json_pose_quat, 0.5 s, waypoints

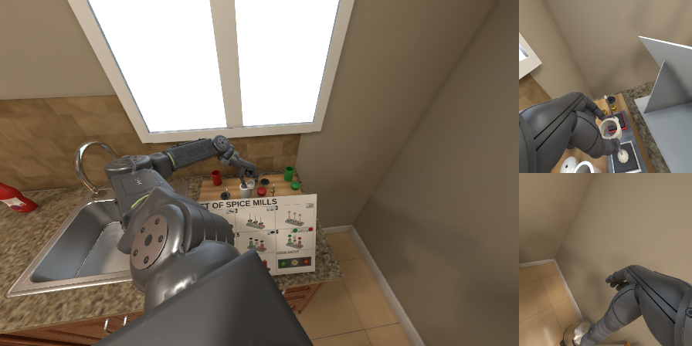R 429 -199 1472, 0 0 -100, 100 0 0, 81, tips 13 -10 103, 18 89 104, 3 90 105, -11 90 102, -24 88 86. L 333 526 1104, -8 -38 -92, -98 21 0, 18, tips 13 -18 104, 12 -60 105, 6 -38 53, -8 -36 47, -18 -35 43. Base. Head 58 42. Camera 96 73 1619, 39 63 -67, 85 -53 0
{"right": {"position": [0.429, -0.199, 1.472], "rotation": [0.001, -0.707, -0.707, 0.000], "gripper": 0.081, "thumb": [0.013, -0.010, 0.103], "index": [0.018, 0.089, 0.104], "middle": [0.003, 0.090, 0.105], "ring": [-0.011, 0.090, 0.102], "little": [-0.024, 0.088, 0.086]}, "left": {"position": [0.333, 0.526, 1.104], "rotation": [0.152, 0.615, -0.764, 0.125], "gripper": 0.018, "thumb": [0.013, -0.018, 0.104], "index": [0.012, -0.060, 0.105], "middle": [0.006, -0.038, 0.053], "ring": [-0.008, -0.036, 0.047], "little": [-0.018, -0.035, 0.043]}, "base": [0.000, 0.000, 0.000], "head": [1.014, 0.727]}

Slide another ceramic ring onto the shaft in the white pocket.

{"left": {"position": [0.334, 0.525, 1.013], "rotation": [0.153, 0.615, -0.763, 0.127], "gripper": 0.003, "thumb": [0.015, -0.034, 0.100], "index": [0.015, -0.044, 0.102], "middle": [0.005, -0.037, 0.054], "ring": [-0.009, -0.036, 0.047], "little": [-0.018, -0.035, 0.042]}}
